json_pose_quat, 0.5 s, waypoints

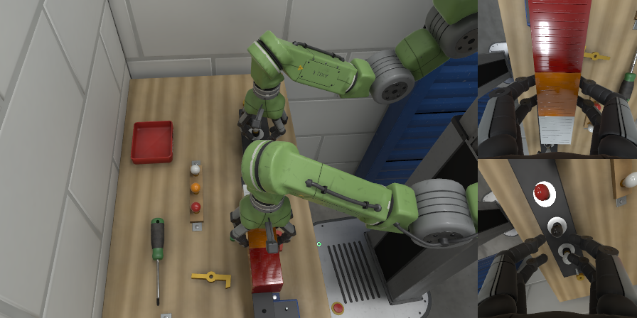R 416 -192 112, 0 0 -100, 91 -41 0, 34, tips 18 -25 146, 18 25 147, -18 25 147, -18 -25 147. L 475 91 141, 0 0 -100, 100 -8 0, 52, tips 18 34 146, 18 -34 146, -18 -34 146, -18 34 146. Base. Camera 582 393 881, -10 -55 -83, -99 16 2
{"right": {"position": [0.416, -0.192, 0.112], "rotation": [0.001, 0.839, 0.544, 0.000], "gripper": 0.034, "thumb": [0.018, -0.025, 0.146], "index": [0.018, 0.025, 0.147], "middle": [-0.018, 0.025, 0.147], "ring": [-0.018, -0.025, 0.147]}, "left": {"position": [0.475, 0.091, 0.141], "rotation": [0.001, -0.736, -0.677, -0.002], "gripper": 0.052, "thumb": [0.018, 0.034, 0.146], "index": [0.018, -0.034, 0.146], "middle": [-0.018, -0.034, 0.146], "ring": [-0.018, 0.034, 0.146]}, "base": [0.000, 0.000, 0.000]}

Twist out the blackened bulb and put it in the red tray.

{"right": {"position": [0.416, -0.191, 0.078], "index": [0.018, 0.024, 0.147], "ring": [-0.018, -0.024, 0.147]}, "left": {"position": [0.475, 0.091, 0.142], "rotation": [0.001, -0.736, -0.677, -0.003], "gripper": 0.037, "thumb": [0.018, 0.012, 0.140], "index": [0.018, -0.004, 0.136], "middle": [-0.018, -0.002, 0.136], "ring": [-0.018, 0.004, 0.136]}}
